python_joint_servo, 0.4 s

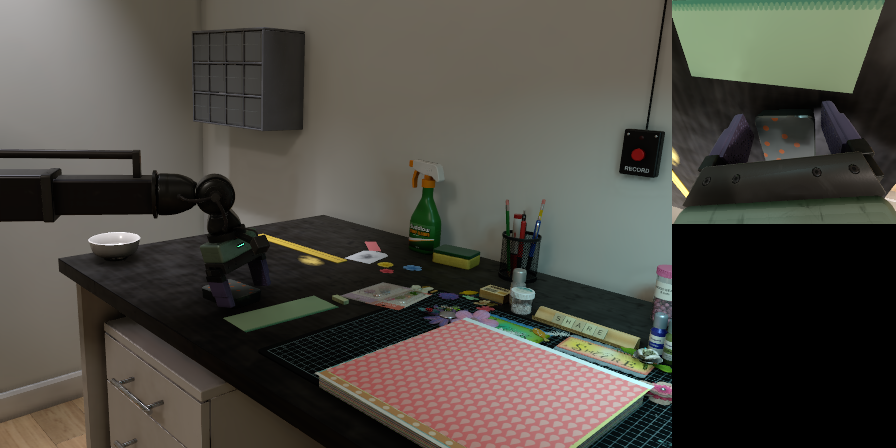R joints 31 129 138 -2 -74 50, 659 -377 29, 21 -17 -96, -97 -18 -18, 84. Torso joints 485. Base. Camera 43 -1263 408, 67 71 -23, 73 -68 4
arm.servo_j([0.544, 0.129, 0.138, -0.043, -1.298, 0.868])
arm.gripper.move(0.084)
torso.move(0.485)
base.move(0.000, 0.000, 0.000)

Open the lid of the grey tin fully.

arm.gripper.move(0.055)
